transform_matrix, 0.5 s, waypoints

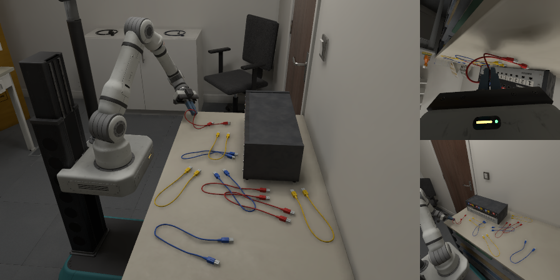R 336 320 59, 53 -70 -48, 67 69 -27, 3. Base. Camera 629 -1067 745, -13 85 -51, 99 15 -1
matrix: -0.526 0.669 0.526 0.336 0.179 0.691 -0.700 0.320 -0.832 -0.274 -0.483 0.059; gripper: 0.003
base: 0.000 0.000 0.000

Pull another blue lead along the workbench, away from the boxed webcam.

matrix: -0.215 0.920 0.329 0.344 0.510 0.393 -0.765 0.313 -0.833 0.003 -0.553 0.061; gripper: 0.000
